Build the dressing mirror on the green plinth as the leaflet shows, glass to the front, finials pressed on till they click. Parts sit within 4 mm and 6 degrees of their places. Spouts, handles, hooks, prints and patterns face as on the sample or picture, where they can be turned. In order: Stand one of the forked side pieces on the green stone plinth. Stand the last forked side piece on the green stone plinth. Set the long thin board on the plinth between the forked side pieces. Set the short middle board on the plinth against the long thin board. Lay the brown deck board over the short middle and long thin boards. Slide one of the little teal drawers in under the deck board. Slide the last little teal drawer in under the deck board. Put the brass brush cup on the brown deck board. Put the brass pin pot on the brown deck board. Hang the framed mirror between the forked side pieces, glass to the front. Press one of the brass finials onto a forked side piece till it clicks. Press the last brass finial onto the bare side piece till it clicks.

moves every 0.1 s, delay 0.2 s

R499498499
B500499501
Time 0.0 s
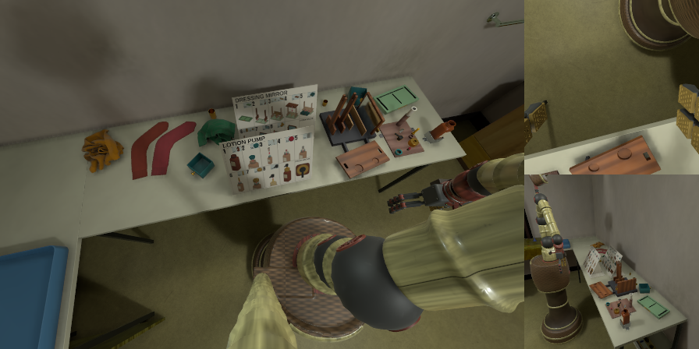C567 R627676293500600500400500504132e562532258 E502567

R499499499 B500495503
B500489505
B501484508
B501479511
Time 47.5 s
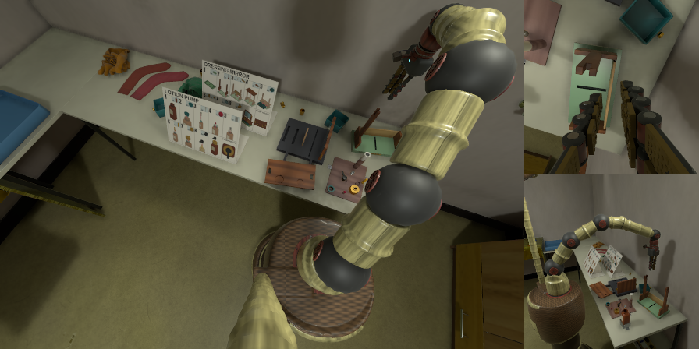C567 R630663412499600502493498600024e584564321 E502567

R455527495500481501500
R455527494500480501500
R454527494500480500500
R454528495500481500500
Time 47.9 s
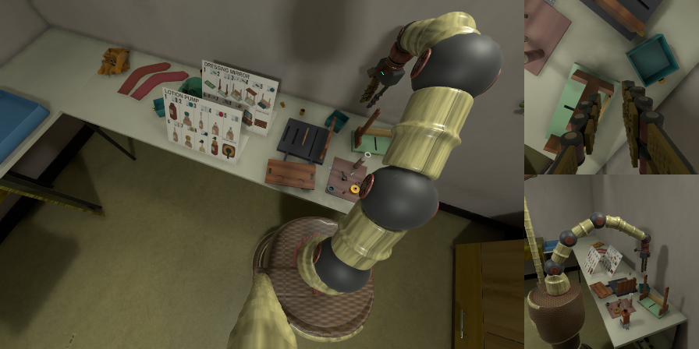C567 R611675410499600501465499594024e576562320 E502567

R454528495500481501500
R455528495500481501500
R455528495500481500500
R455528495500481500500
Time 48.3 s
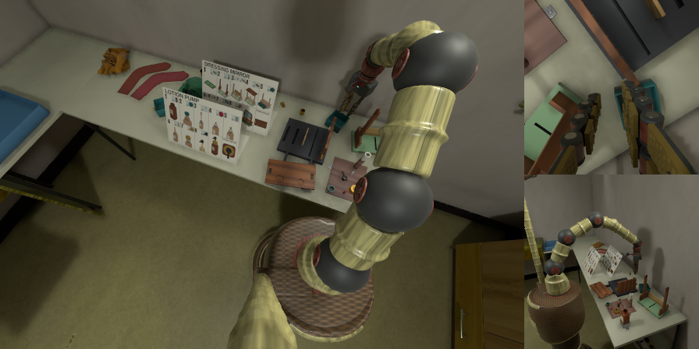C567 R593687409499600500440499580024e568562322 E502567

R455529494500481500500
R456529495500481501500
R457531495500481501500
R458534495500482501500
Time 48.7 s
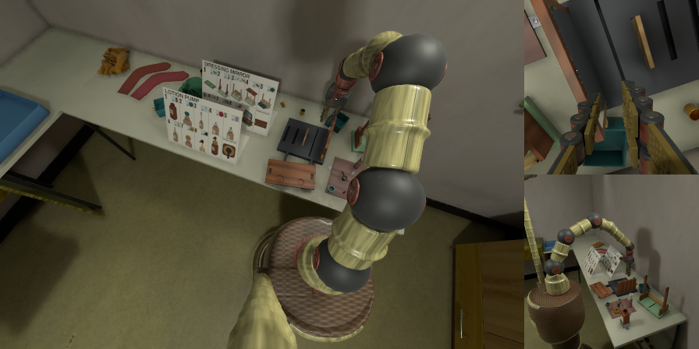C567 R574700407499600500420500560024e560565325 E502567

R465533495500485500500
R477527497501490500500
R488519498501494501500
hold
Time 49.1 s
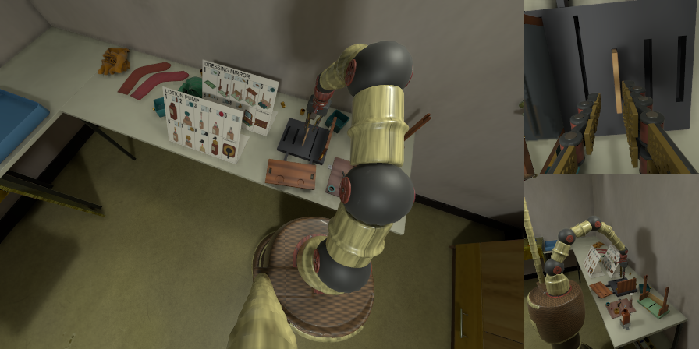C567 R558714406500600499408500539024e553571330 E502567

R501499499
hold
hold
hold
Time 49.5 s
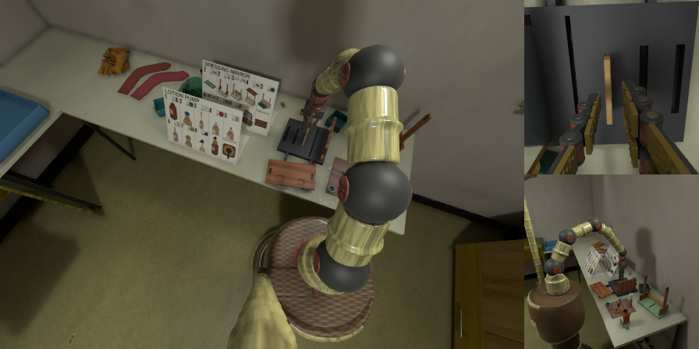C567 R556718406499600500407499536024e551574332 E502567

hold
R502499500
hold
hold
R501498498
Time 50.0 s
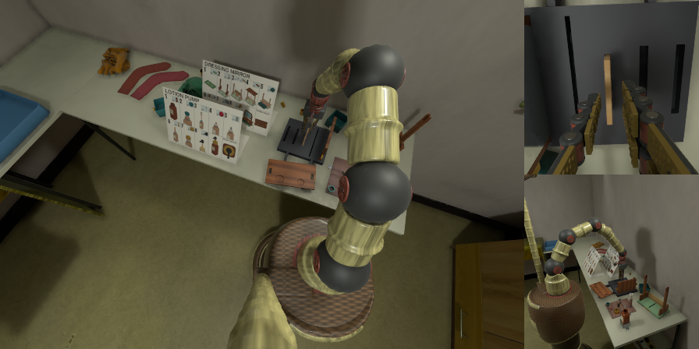C567 R556718406499600500407499536024e551574332 E502567

hold
R501500499
R502507499
R502515499
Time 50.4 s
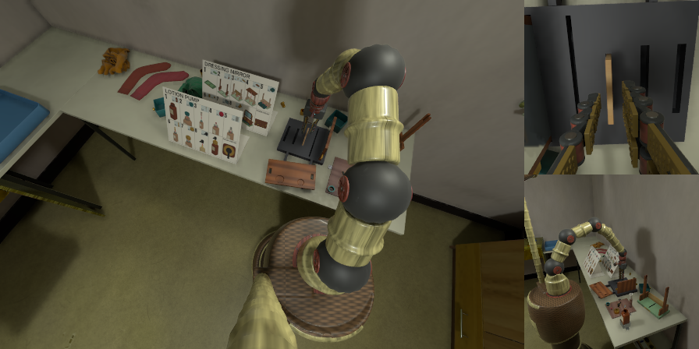C567 R556718406499600500407499536024e551574332 E502567

R502519498
R501518499
R501517498
R500515498
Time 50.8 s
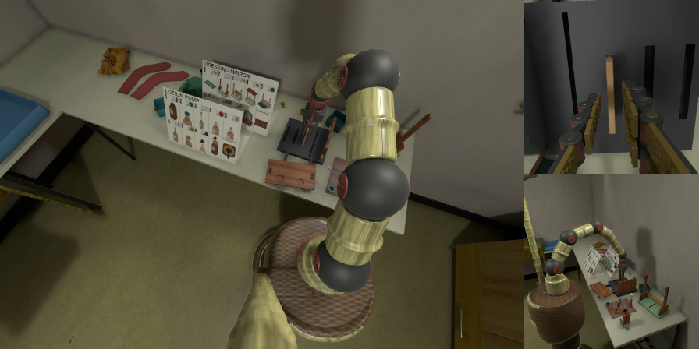C567 R557725406499600499407499536024e552577334 E502567

R501508499
hold
R501498499
R500498499500500500476
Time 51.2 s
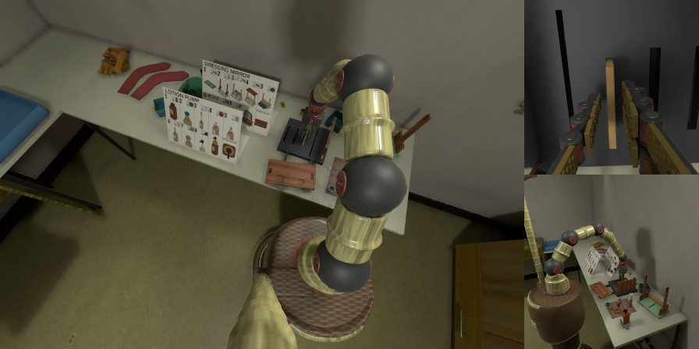C567 R557731406499600499407499536024e552582337 E502567

hold
hold
hold
hold
hold
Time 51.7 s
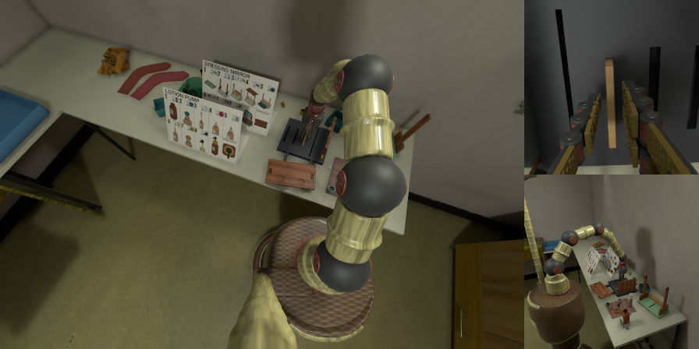C567 R557731406499600499407499536024e552582337 E502567

hold
hold
hold
hold
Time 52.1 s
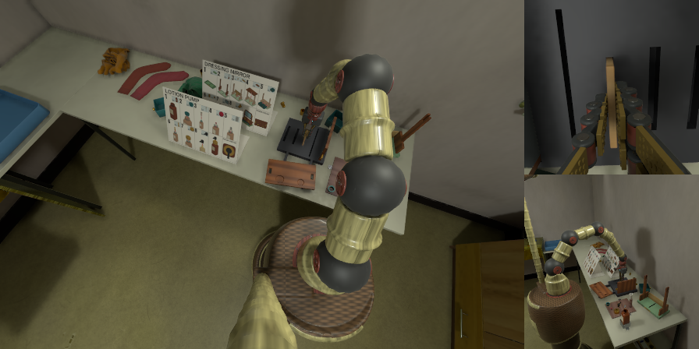C567 R557731406499600499407499536008e552582337 E502567

R501497498
R501492498
R501486499
R501479499
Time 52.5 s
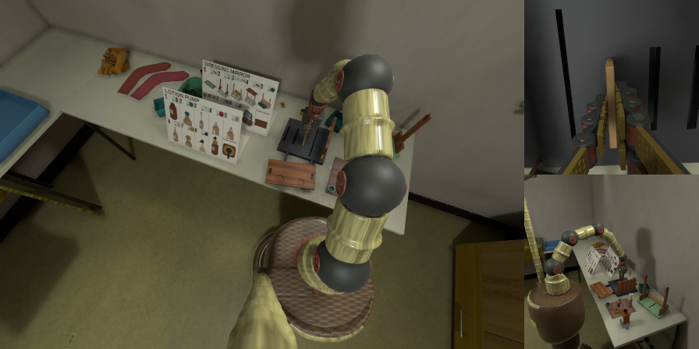C567 R557731406499600499407499536007e552582337 E502567

R500477499
R501483499
R501493499
hold
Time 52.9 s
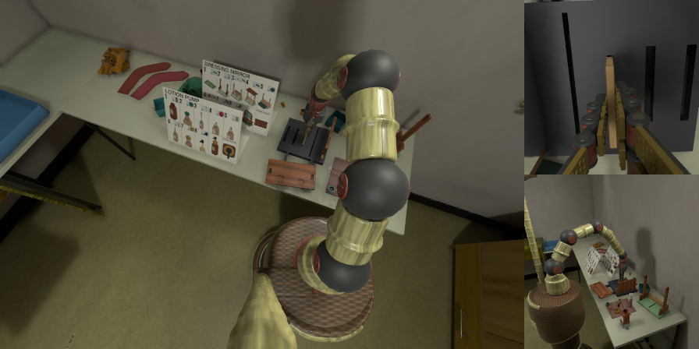C567 R557725405499600500407499536007e552577334 E502567

hold
R500486499
R500471498
R501456499
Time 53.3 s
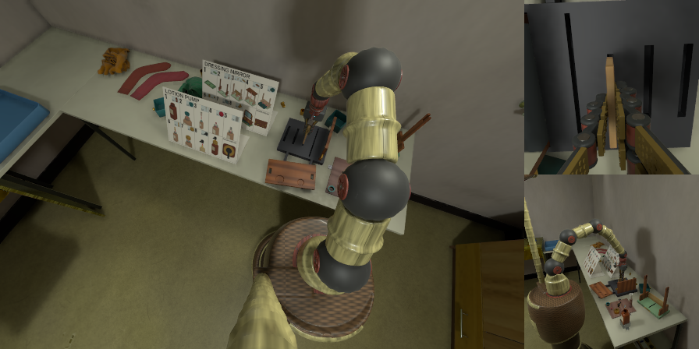C567 R557722406499600499407499536007e552576334 E502567

R503449497
R509446496500500500500
R517448493
R527455490499498500500
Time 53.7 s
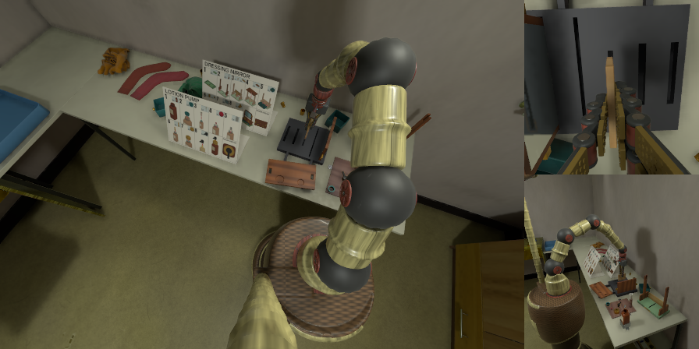C567 R557707405499600500407499536007e551566327 E502567

R536462486499497500500
R544474482499497500500
R549483481500497500500
R551493479500497500500
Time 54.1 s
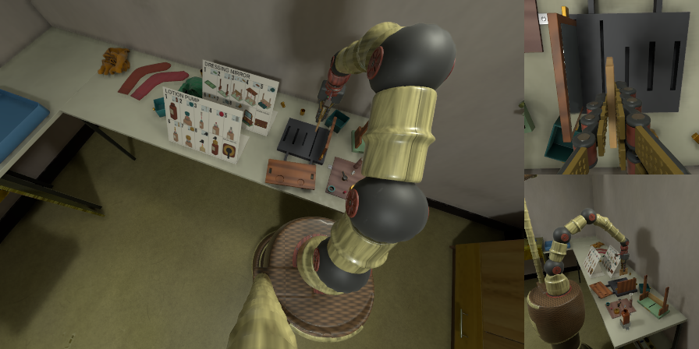C567 R567688402499600500406499534007e556556318 E502567

R551497479500497500500
R551499479499496500500
R551499479499496499500
R550500479500497499500
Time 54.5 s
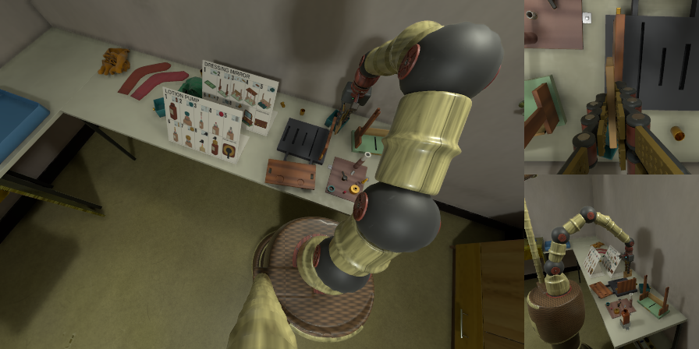C567 R588684394498600500405498530007e564553312 E502567

R550500479500497499500
R550499479500497499500
R550499480500496499500
R550501481500496499500
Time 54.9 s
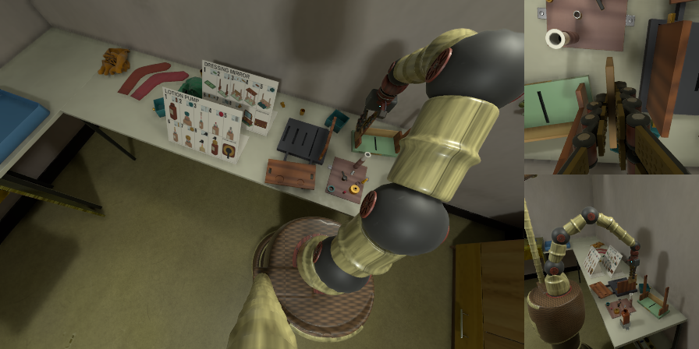C567 R609684385498600500403498525007e574553308 E502567

R550503483500497500500
R549509489500497500500
R548516497500497499500
R541526508500497499500
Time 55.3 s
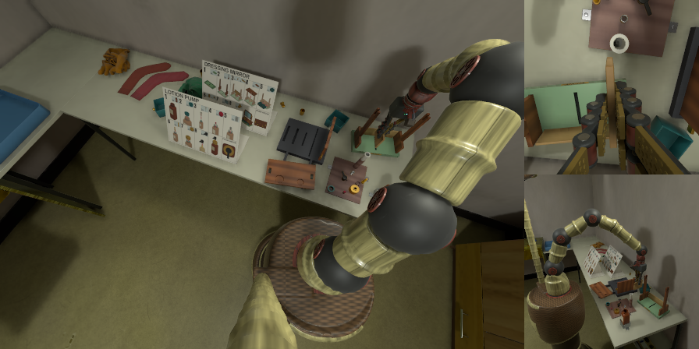C567 R631686377497600500402498520007e584556306 E502567

R532533519500498499500
R520537528
R512538532
R506538534
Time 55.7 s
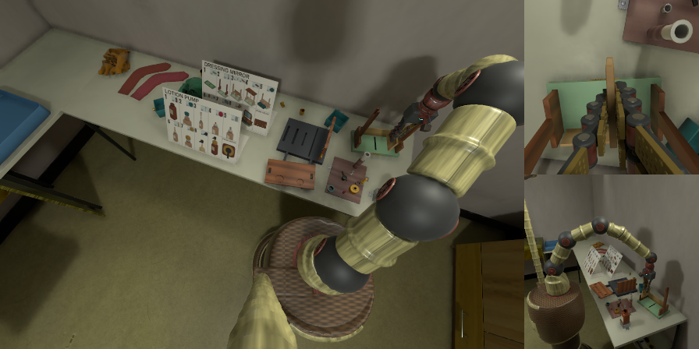C567 R648696380497600499401497516007e596568313 E502567

R504537534
R501532527
R500524517
R499511508
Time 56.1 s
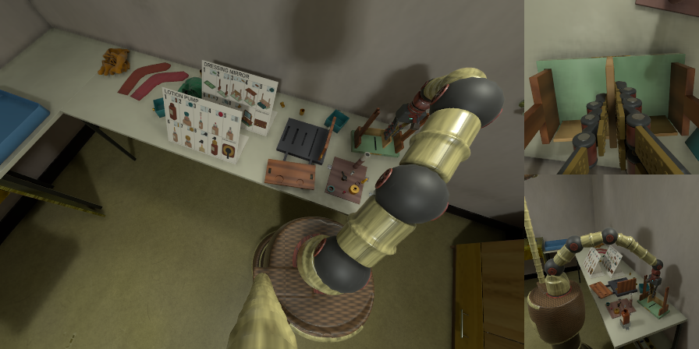C567 R653713394497600498401498516007e601586324 E502567

hold
hold
hold
hold
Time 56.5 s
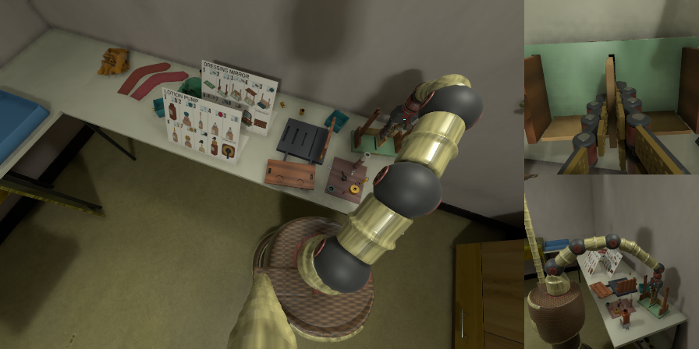C567 R654720398498600499401498516007e602593327 E502567

hold
R498498499
R497498499
hold
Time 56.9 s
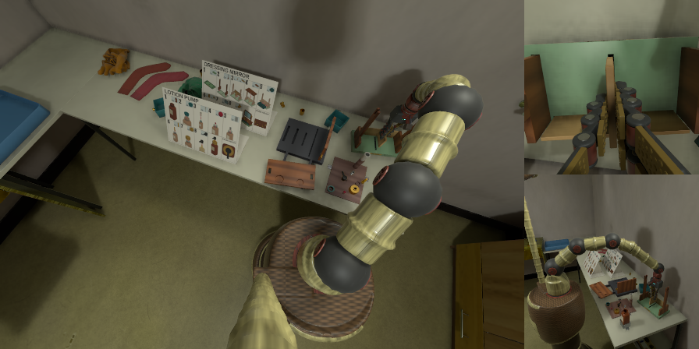C567 R654720398498600499401498516007e602593327 E502567

hold
hold
R499506499
R499514499
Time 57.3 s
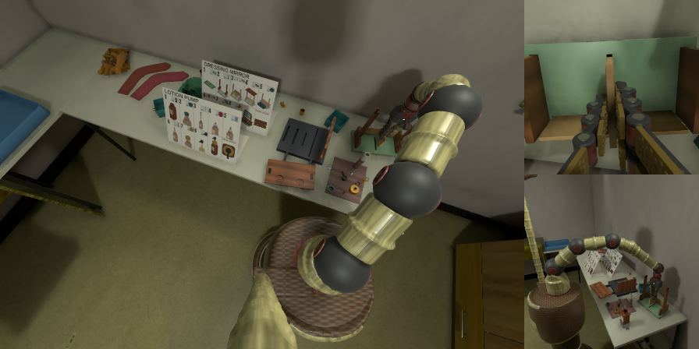C567 R653720398498600499401498516007e602593327 E502567

R498515499
R499509500
R499504499
R499504498
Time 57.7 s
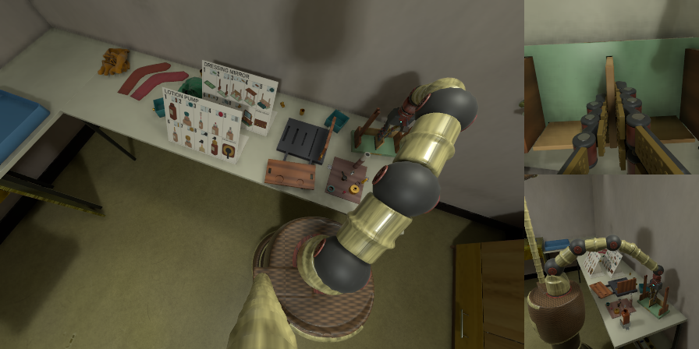C567 R653725398498600499401498516007e603596328 E502567

R499504498
R499504499
R499504499
R499504499
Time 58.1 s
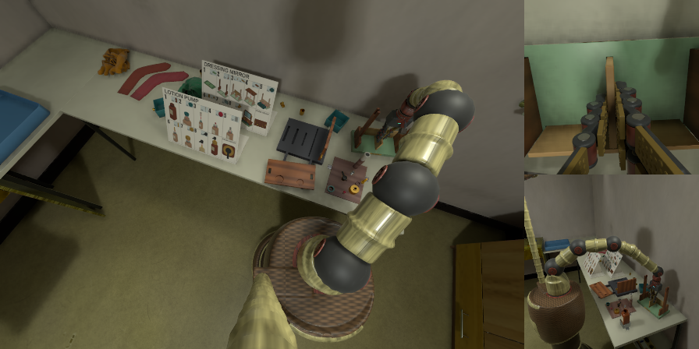C567 R653728398498600499401498516007e603598329 E502567

hold
hold
R498500499500499500512
hold
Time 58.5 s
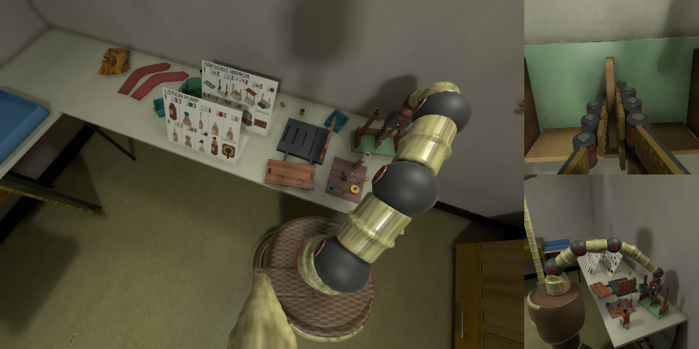C567 R653729399498600499401498516007e604599329 E502567

hold
R499500498
hold
hold
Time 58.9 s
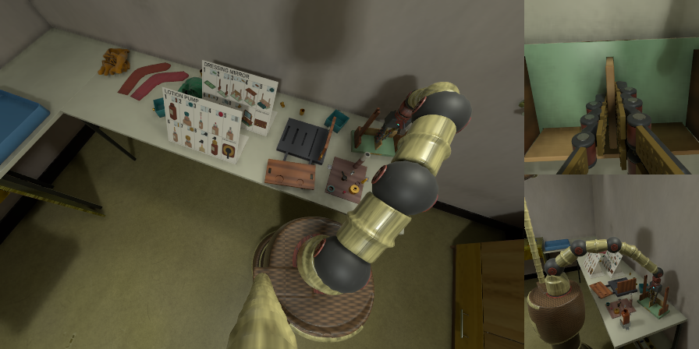C567 R653730399498600499401498515010e604600329 E502567

R499495499
R498485499
R498473497
R497463487
